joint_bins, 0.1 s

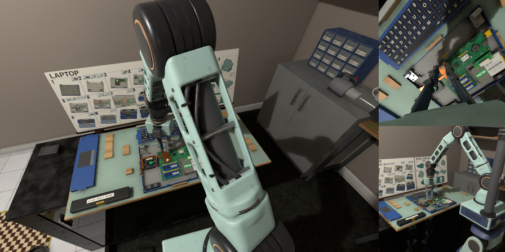R joints -21 35 -8 110 7 36 32, 479 121 59, 0 -1 -100, -38 -92 1, 20. Torso joints 408. Base. Camera -2 117 685, 68 -16 -72, -23 -97 0

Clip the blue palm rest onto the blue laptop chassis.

123 127 128 124 127 133 132 110 128 128 128 128
